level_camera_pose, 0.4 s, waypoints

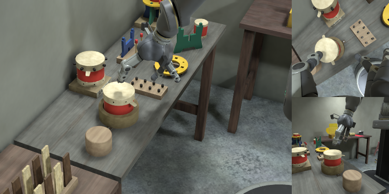R 11 869 1321, -33 92 20, 87 21 44, 99, tips 0 -68 176, 30 124 157, 0 55 178, -30 124 157. Camera 1021, 2 58 81, 100 -3 0
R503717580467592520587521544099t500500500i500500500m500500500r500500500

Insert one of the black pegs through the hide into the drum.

R516721588467594511593531520068t500514500i500501500m500480484
